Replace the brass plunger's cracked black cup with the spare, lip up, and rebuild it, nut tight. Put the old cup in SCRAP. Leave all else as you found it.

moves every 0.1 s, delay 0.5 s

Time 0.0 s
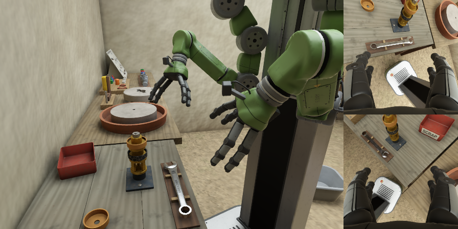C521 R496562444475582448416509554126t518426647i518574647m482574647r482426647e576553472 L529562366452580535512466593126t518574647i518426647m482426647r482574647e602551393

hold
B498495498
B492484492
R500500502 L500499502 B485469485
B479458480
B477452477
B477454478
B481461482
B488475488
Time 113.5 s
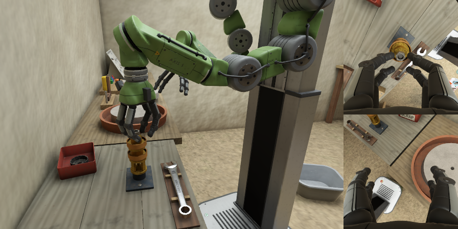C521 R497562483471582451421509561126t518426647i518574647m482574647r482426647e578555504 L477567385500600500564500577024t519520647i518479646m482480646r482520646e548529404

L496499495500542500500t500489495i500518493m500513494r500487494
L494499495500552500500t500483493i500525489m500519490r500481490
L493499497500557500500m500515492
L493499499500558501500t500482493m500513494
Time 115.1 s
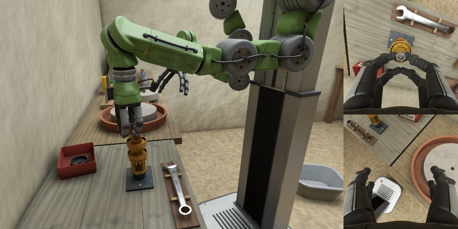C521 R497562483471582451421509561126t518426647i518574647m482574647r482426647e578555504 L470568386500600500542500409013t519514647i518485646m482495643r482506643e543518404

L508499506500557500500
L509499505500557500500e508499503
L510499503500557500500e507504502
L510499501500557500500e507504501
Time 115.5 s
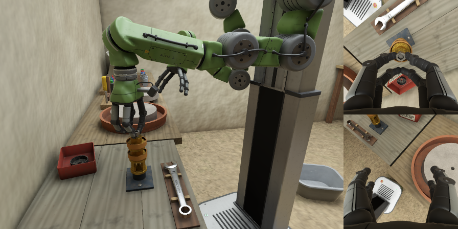C521 R497562483471582451421509561126t518426647i518574647m482574647r482426647e578554504 L470568390500600500452500412013t519514647i518485646m482495643r482506643e545514406

L510499499500557500500e507503500
L510499498500557500500e506503500
L509499496500557500500e505503499
L508499495500554500500t499489495i500516494m500508496r500492496e504502499
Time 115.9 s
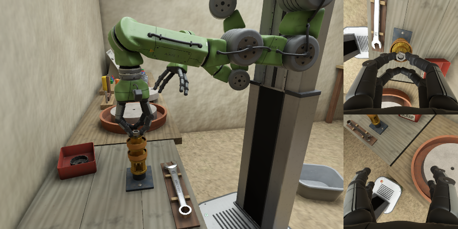C521 R497562483471582451421509561126t518426647i518574647m482574647r482426647e578554504 L472568392500600500406500466013t519514647i518485646m482495643r482506643e548512408

L506499495500544500500t500497499i500504499m500502499r500498499e502503498
L504499496500532500500t500501500i500499500m500499500r500501500e500503499
L502499498500516500500t500501500i500499500m500499500r500501500
L501499500500505500500t500502500i500498500m500498500r500502500
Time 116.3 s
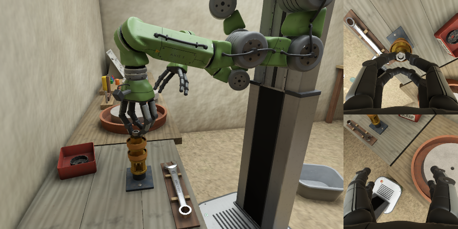C521 R497562483471582451421509561126t518426647i518574647m482574647r482426647e578555504 L476568392500600500416500554013t519514647i518485646m482495643r482506643e551514408

Lt500502500i500498500m500498500r500502500
Lt500506499i500495499m500491501r500508501
Lt500504499m500489502r500510502
Li500497500m500490503r500510503
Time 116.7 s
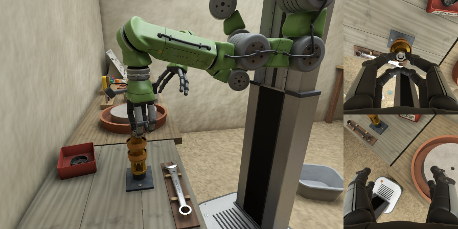C521 R497562483471582451421509561126t518426647i518574647m482574647r482426647e578555504 L478568390500600500459500591017t519516647i518483647m482493643r482507643e552515407

L501500500500498500500i500499500m500493502r500507502
L501500502500488500500
L499499503500475500500t499500501i500501500m500497501r500503501
L497499505500460500500
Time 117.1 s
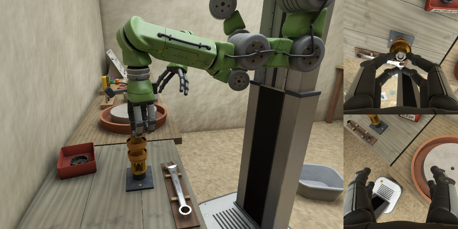C521 R497562483471582451421509561126t518426647i518574647m482574647r482426647e578555504 L478567390500600500460500592024t519520647i518480647m482489644r482512644e552515407

L495499506500449500500
L494499505499444500500
L493499504500442500500
L492500502500442500500
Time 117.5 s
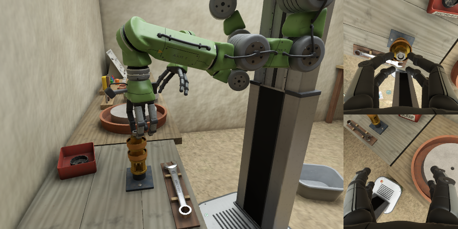C521 R497562483471582451421509561126t518426647i518574647m482574647r482426647e577555504 L478568390500600500450500586027t519521646i518478646m482480646r482520646e552515407

L492500499500442500500
L492499498500442500500
L493499496500442500500
L495499495500442500500
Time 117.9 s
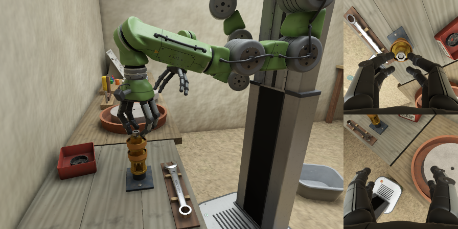C521 R497562483471582451421509561126t518426647i518574647m482574647r482426647e577555504 L476568392500600500409500541027t518521647i518479646m482479647r482521647e550519408

L496499493500442500500
L497499492500442500500
L499499492500443500500
L501500491499442500500
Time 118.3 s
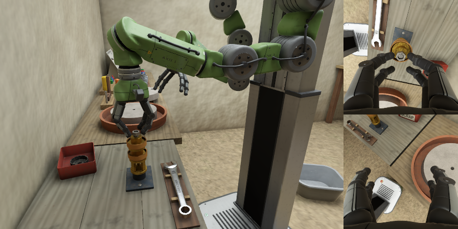C521 R497562483471582451421509561126t518426647i518574647m482574647r482426647e578555504 L472568392500600500409500459027t518521647i518479646m482479647r482521647e545522407

L502500491499442500500e499505496
L504499492500442500500e501502497
L506499493500442500500e503500497
L508500494500442500500e505500498
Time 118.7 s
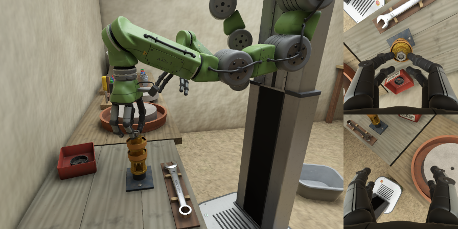C521 R497562483471582451421509561126t518426647i518574647m482574647r482426647e578555504 L469568389500600500479501402027t518521647i518479646m482479647r482521647e542526405

L508499495500442500500e506500499
L509499497500442500500e506501500
Re500500500 L510500499500442500500e508500501
L510500501500442500500e508500502
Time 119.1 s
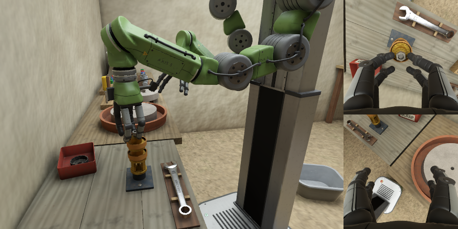C521 R497562483471582451421509561126t518426647i518574647m482574647r482426647e578555504 L470568385500600500559500419027t518521647i518479646m482479647r482521647e541528404

L509499503500442500500e508499502
L508499504500442500500e506502503
L508499506500444500500t500496500i500502500m500503500r500497500e504506503
L506500506500453500500t500494500i500505500m500505500r500495500e503507503
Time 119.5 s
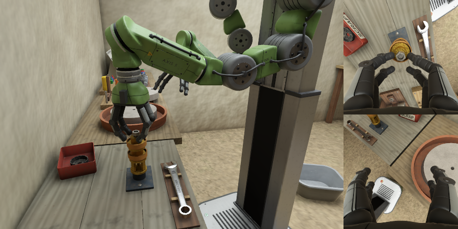C521 R497562483471582451421509561126t518426647i518574647m482574647r482426647e578554504 L473568384500600500599500489027t518521647i518479646m482479647r482521647e544528403

L504499504500466500500t500494500m500505500
L502499502500481500500t500494500i500505500m500505500r500495500
L501499501500495500500t500498500i500505500m500505500r500495500
L500500499500511500500t500498499i500501500m500502500r500498500
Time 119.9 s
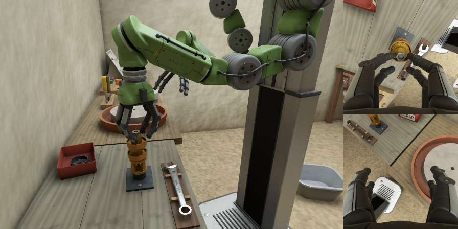C521 R497562483471582451421509561126t518426647i518574647m482574647r482426647e578554504 L477568385500600500575500567027t518521647i518479646m482479647r482521647e547528404

L499500497500525500500t500492497i500509497m500508497r500492497
L497500495500541500500t500486494i500517492m500516492r500485493
L495500495500552500500t500482492i500524489m500521490r500480490
L494499496500557500500m500515492
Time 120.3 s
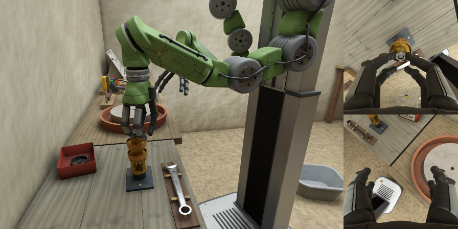C521 R497562483471582451421509561126t518426647i518574647m482574647r482426647e578554504 L478567386500600500541500591017t518516648i518483647m482484647r482516647e548531405

L493499497500557500500m500513494
L492499499500558501500r500487494
Re500501500 L492499501500558501500e495486500
L492499503500558500500
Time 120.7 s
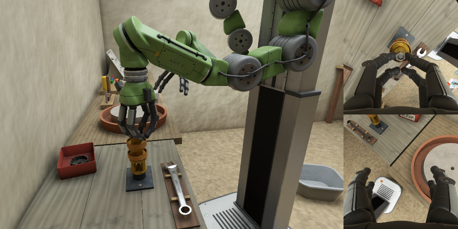C521 R497562483471582451421509561126t518426647i518574647m482574647r482426647e578554504 L477568385500600500576500565014t518514647i518484646m482494643r482507643e548529404

L493499505500558500500
L494499507500558501500
L495499508500558501500
L497499509500558500500
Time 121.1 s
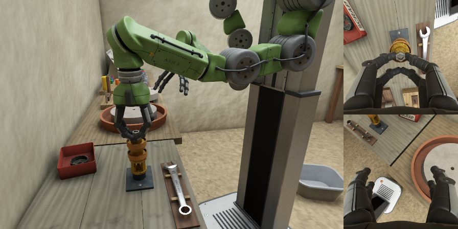C521 R497562483471582451421509561126t518426647i518574647m482574647r482426647e578554504 L473568384500600500599500488013t518514647i518484646m482495643r482506643e546525404

L499499510500558500500i500522490m500512494r500488494
Re499501500 L501499510500558500500e503488504
L503499510500557500500e504489504
L505499510500557500500e505491504
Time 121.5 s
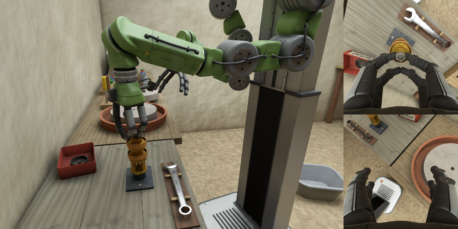C521 R497562483471582451421509561126t518426647i518574647m482574647r482426647e578555504 L470568385500600500558500418013t518514647i518484646m482495643r482506643e544519404

Re501498500 L506499509500558500500e506491504
L508499507500558500500t500484493i500521491m500511495r500489495e507496503
L510499506500557500500e508500502
L510499504500557500500e507503502
